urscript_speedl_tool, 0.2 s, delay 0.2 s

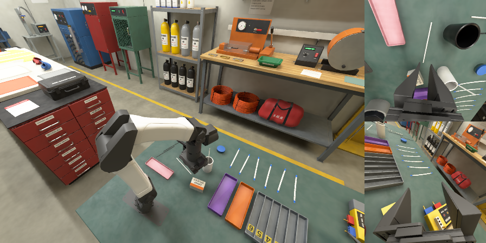R 549 542 145, -28 30 91, 73 -56 40, 75. L 22 581 413, 4 100 5, 79 -6 61, 24. Camera 656, 0 64 77, 100 0 0

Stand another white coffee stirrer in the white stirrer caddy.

speedl(in_tool([0.000, 0.000, 0.000, 0.00, 0.00, 0.00]), a=5) # right
rq_move(0) # right
speedl(in_tool([0.000, 0.001, 0.005, 0.00, -0.02, 0.00]), a=5) # left
rq_move(195) # left
